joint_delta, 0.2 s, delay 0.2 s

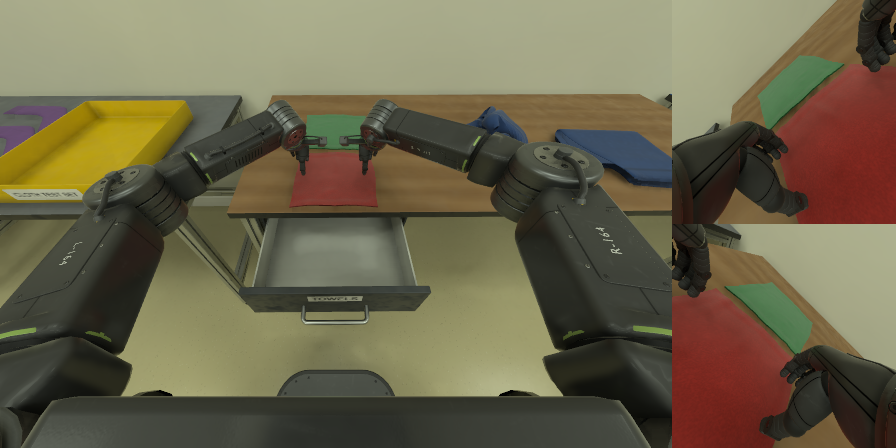R joints 88 20 -94 68 -120 62 -124, 686 -83 853, 0 0 -100, 100 0 0, 53, tips 13 6 105, 18 72 106, 3 72 105, -10 73 102, -23 75 92. L joints 80 22 -80 69 51 -68 51, 686 95 852, 0 0 -100, -100 0 0, 53, tips 12 -7 105, 18 -72 106, 3 -72 105, -10 -72 102, -23 -74 91. Torso joints 606. Base. Head 0 52. Camera 130 0 1269, 62 0 -79, 0 -100 0

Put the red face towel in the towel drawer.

R486498494494490485505501t500500500m500500500r500500500l500501500 L486496496493489513504500t500500499i500500500m500500500r500501500l500500500 B500500500 E500500
